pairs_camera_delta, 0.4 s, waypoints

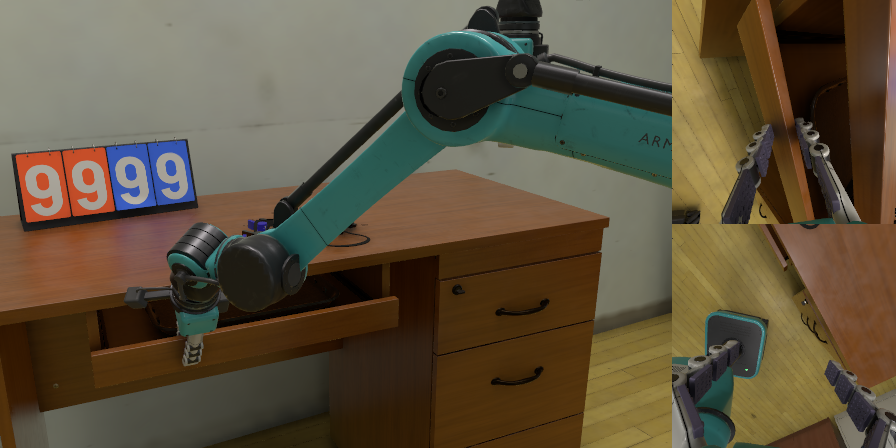R 286 -135 1038, 1 96 28, 37 -26 89, 116. L -234 189 1006, -24 59 77, -31 -80 51, 33. Camera 481, -1 -96 -28

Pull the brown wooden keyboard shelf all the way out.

R: position x=+0 y=+0 z=+0 rotation rx=+0.1 ry=+0.0 rz=+0.0 | L: position x=+63 y=+41 z=-139 rotation rx=+0.9 ry=-0.2 rz=+0.4 grip=-33
